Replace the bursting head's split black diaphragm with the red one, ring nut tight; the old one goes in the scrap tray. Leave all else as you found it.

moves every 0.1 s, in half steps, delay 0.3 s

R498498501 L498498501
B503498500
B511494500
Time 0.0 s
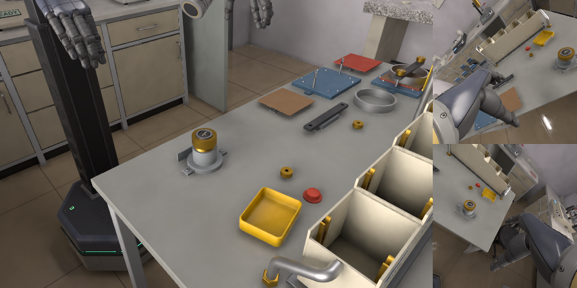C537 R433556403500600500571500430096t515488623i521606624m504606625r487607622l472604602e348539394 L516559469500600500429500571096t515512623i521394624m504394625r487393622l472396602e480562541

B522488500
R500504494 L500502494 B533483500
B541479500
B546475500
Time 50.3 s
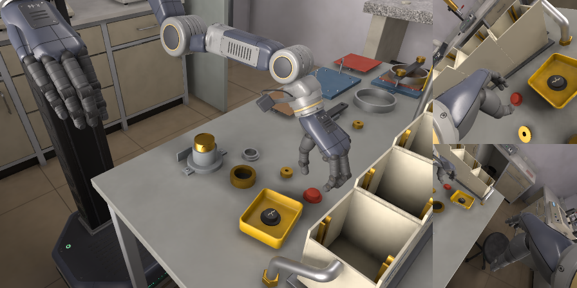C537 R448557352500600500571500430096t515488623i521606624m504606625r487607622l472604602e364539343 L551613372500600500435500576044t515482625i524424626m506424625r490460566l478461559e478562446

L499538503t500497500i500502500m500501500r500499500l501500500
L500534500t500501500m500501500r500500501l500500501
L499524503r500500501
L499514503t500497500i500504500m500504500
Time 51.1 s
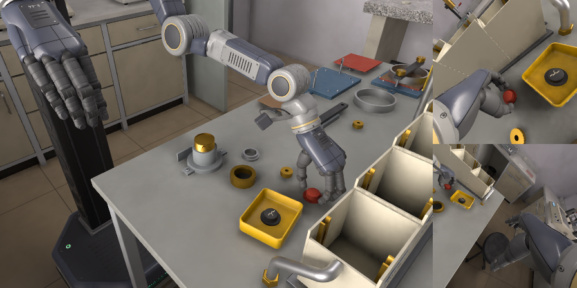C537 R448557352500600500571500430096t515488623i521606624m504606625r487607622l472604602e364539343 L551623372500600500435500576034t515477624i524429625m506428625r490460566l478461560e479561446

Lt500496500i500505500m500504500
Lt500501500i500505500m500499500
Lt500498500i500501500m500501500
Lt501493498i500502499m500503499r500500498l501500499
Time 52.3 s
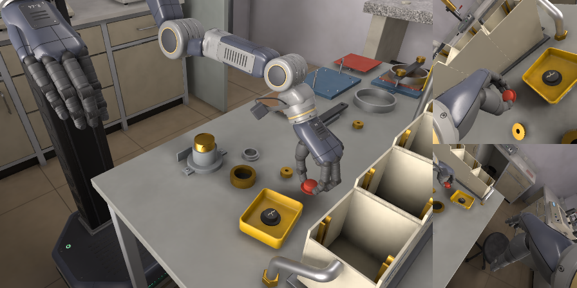C537 R449557352500600500571500430096t515488623i521606624m504606625r487607622l472604602e364539343 L545615375500600500437500578023t515472625i524434626m506434625r490460562l479461556e473567450

L405464550501508502500t502491498m500502499r500499497l500499498
L405466550501508502500l500499498
L403468550501508502500t501492498r499499498l500499498
L402476551501508502500r499499498
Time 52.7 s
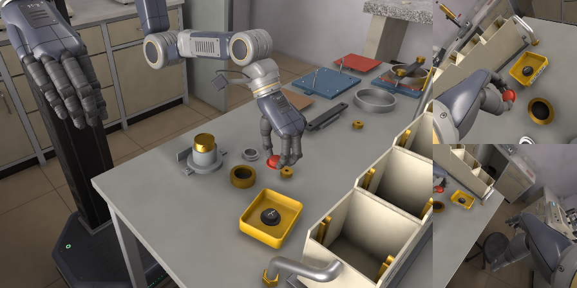C537 R448556352500600500571500430096t515488623i521606624m504606625r487607622l472604602e364539343 L528607384501600499441501581022t515472624i524434626m506434625r490459560l479459554e463575458

L402484551501506502500
L407492549503506501500
L418500543503508501500
L443508531501508502500
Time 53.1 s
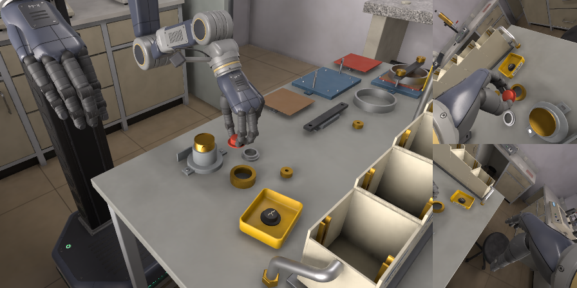C537 R448557352500600500571500430096t515488623i521606624m504606625r487607622l472604602e364539343 L507601394501600499445501584022t515471624i524435625m506434624r490458557l478458552e452581472

L468512518501506502500
L488510507
L496508501500502500500
hold
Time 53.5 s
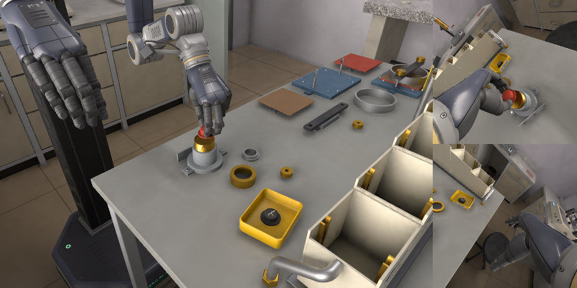C537 R448556352500600500571500430096t515488623i521606624m504606625r487607622l472604602e364539343 L492601402500600500450500586022t515471624i524435625m506434624r490458556l478458551e444583485

hold
hold
L500502504
L500508504
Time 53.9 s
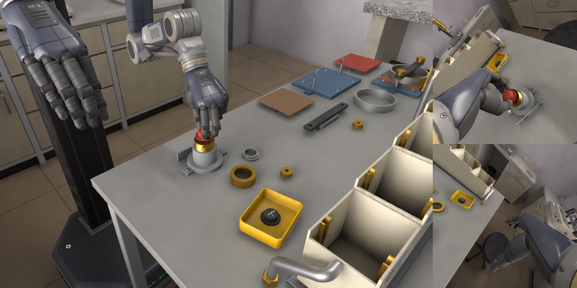C537 R448557352500600500571500430096t515488623i521606624m504606625r487607622l472604602e364539343 L491603402500600500451500587022t515471624i524435625m506434624r490458556l478458551e443583487

L501510504
L501510502
L499510503
Lt502494499i499505499
L499502503500496500500t501498500i500502500m500501500
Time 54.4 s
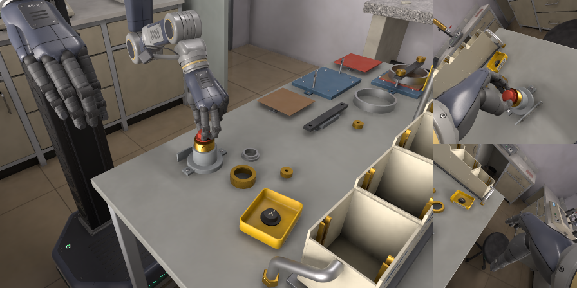C537 R448557352500600500571500430096t515488623i521606624m504606625r487607622l472604602e364539343 L491604403500600500451500587022t515471624i524435625m506434624r490458556l478458551e443583487

L499500503500494500500t500501500i500499500m500499500
Lt500502500i500497500m500498500
Lt500503500i500496500m500496500
Lt500504500i500495500m500495500
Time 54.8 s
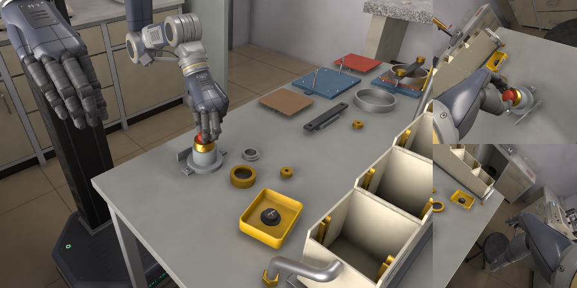C537 R448557352500600500571500430096t515488623i521606624m504606625r487607622l472604602e364539343 L491606403500600500450500586022t515472624i524435625m506434625r490458556l478458551e442583488

Lt500506500i500494500m500495500r500501502l500502503
Lr500502506l500501503
L499486503m500498501r500500505l501502505
L501468502t500502500r500501503l501500503
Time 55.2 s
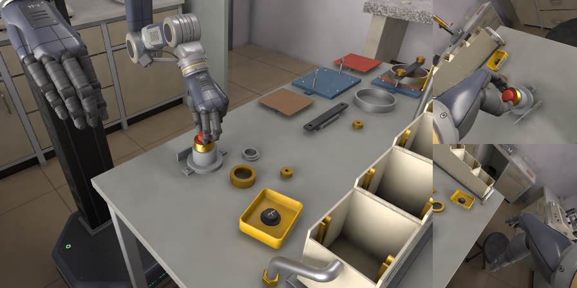C537 R448557352500600500571500430096t515488623i521606624m504606625r487607622l472604602e364539343 L491606403500600500448500586031t515476625i524430626m506430625r490458556l478458552e442583488

L521464505t500508500i499493500m500492501r500500502l500500503
L549470512r500500502l500500502
L575484517r500500502
L590498518500502500500r500500502
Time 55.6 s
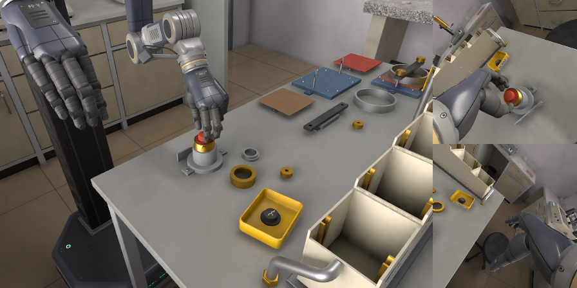C537 R448557352500600500571500430096t515488623i521606624m504606625r487607622l472604602e364539343 L491603403500600500448500586038t515479625i524426626m506427625r490459562l479460556e443583487

L590516518r500500502l501500501
L582530519500502500500r500500502
L557544515
L531552508l500501501
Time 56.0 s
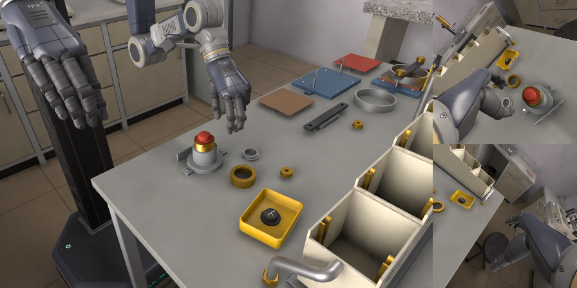C537 R448557352500600500571500430096t515488623i521606624m504606625r487607622l472604602e364539343 L506599406500600500449500586052t515487625i523420626m506420626r490459564l478460558e447583479

L510544505499502498500
L501528504
L499516503
L498508501
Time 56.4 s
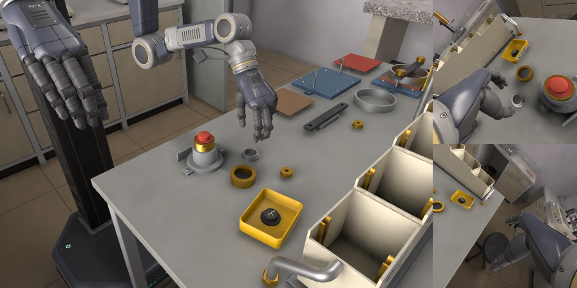C537 R449557352500600500571500430096t515488623i521606624m504606625r487607622l472604602e364539343 L519608408500600501450499587052t515487625i523420626m506419626r490459566l479460559e451582476

hold
hold
hold
L498516501t500498500i500501500m500502500
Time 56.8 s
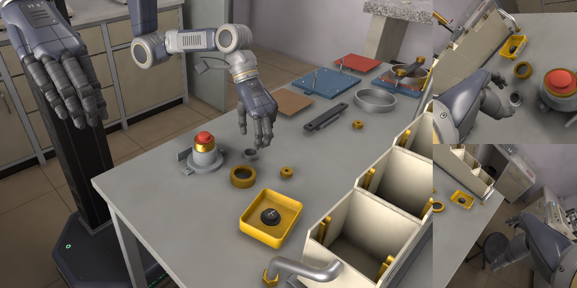C537 R448557352500600500571500430096t515488623i521606624m504606625r487607622l472604602e364539343 L520613408500600500451500587053t515487625i523420626m506419626r490459566l478461560e450582477

L498532501t501493500i500503500m500504499r500500498l500500498
L498538501t500497500i500501500m500502500r500501500l501500500
L498534501t500500499
L498526501498500501500t500502500m500499500r500500501l500500501
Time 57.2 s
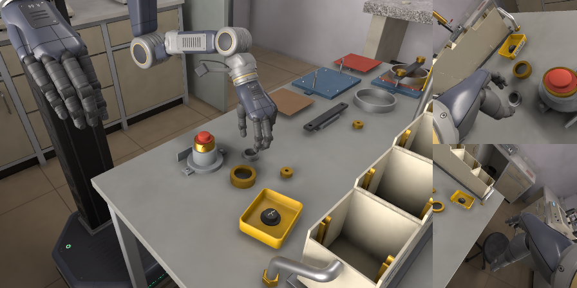C537 R448557352500600500571500430096t515488623i521606624m504606625r487607622l472604602e364539343 L519617408500600500451500587049t515485625i523421626m506421626r490459566l478461559e449582478

L499516503t500496500i500504500m500505500
L501508502t500488500i500512500m500513500
L501504502i500512500
Lt500489500i500513500m500506500
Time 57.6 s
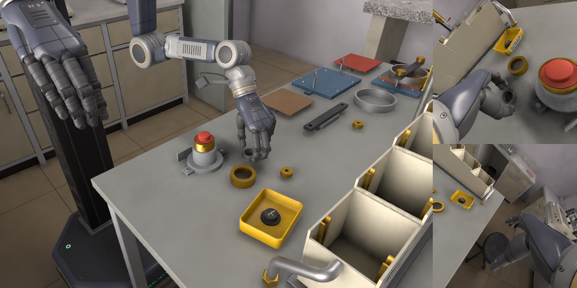C537 R448557352500600500571500430096t515488623i521606624m504606625r487607622l472604602e364539343 L519623408500600500451500587047t515484624i523422626m506422625r490460566l478461560e448583479

L499502503t500498499i500500499m500503498
Lt500493498i500501499m500504498r500500498l501500499
Lt501490497i499501498m500505498r500500497l501499497
Lt501490498
